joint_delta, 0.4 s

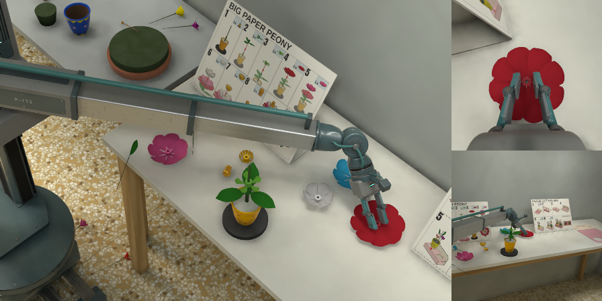R joints -39 85 280 297 -37 -62 -117, 1004 610 25, 65 -16 -74, -23 -97 0, 24. Torso joints 577. Base. Camera 1472 -482 1710, -43 45 -79, 70 71 3

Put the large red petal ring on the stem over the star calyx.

R499500500500498496505489 B500500500
